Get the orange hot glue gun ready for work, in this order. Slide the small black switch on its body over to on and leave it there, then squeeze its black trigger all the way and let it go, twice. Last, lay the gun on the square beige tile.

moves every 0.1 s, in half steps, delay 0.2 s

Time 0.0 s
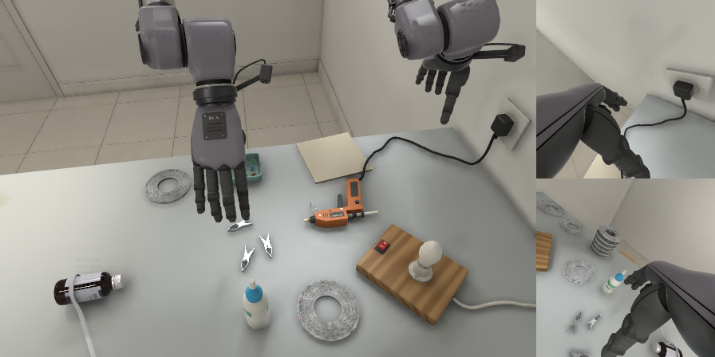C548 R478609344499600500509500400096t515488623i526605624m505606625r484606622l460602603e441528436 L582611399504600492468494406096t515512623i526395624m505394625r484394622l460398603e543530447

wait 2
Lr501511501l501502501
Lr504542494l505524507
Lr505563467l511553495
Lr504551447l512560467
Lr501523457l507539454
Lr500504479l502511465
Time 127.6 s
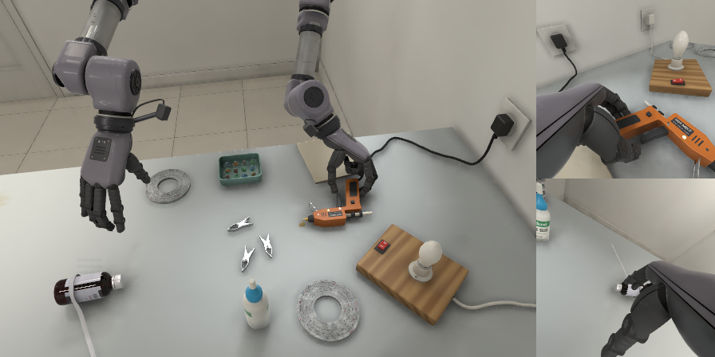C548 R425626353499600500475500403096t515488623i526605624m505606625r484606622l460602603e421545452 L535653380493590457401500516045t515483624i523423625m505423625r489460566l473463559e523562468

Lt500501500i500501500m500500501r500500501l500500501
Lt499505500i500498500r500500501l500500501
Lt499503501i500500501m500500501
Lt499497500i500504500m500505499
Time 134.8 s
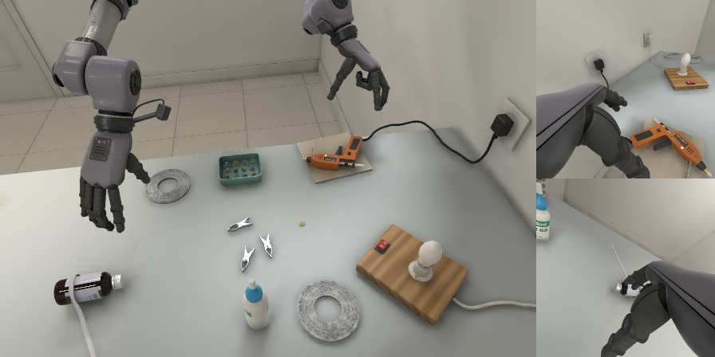C548 R425626353499600500475500403096t515488623i526605624m505606625r484606622l460602603e421545452 L543625426481590460409500543096t515512623i526395625m505394626r489460566l473462560e538546527

hold
hold
hold
hold
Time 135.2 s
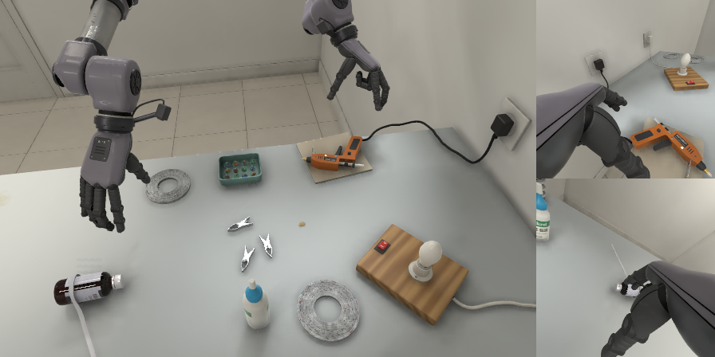C548 R425626353499600500475500403096t515488623i526605624m505606625r484606622l460602603e421545452 L543625426481590460410500543096t515512623i526394624m505393626r489460566l473462560e538546527

hold
hold
hold
hold
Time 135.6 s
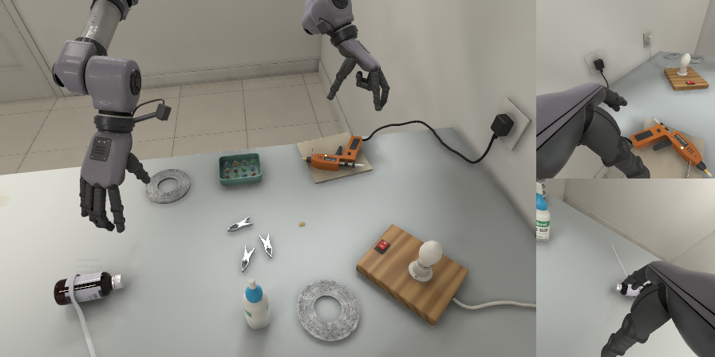C548 R425626353499600500475500403096t515488623i526605624m505606625r484606622l460602603e421545452 L543625426481590460410500543096t515512623i526394624m505393626r489460566l473462560e538546527

done
